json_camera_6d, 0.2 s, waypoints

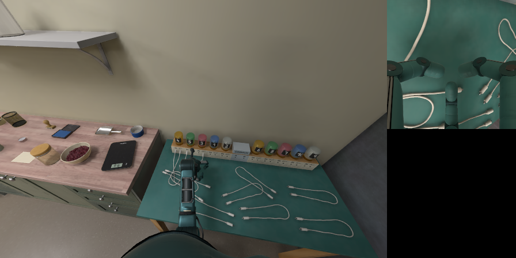R 58 254 811, 58 43 70, 68 22 -70, 23, tips 0 -20 136, 17 10 137, -17 10 136. Base. Head -23 43. Camera 801, 0 -73 -68
{"arm": {"position": [0.058, 0.254, 0.811], "rotation": [0.453, -0.876, 0.166, 0.681, 0.220, -0.699], "gripper": 0.023, "thumb": [0.000, -0.020, 0.136], "index": [0.017, 0.010, 0.137], "middle": [-0.017, 0.010, 0.136]}, "base": [0.000, 0.000, 0.000], "head": [-0.398, 0.748]}

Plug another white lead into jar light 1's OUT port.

{"arm": {"position": [0.056, 0.268, 0.801], "rotation": [0.576, -0.810, 0.110, 0.558, 0.292, -0.777], "gripper": 0.023, "thumb": [0.000, -0.019, 0.136], "index": [0.017, 0.009, 0.137], "middle": [-0.017, 0.010, 0.136]}, "base": [0.000, 0.000, 0.000], "head": [-0.398, 0.748]}
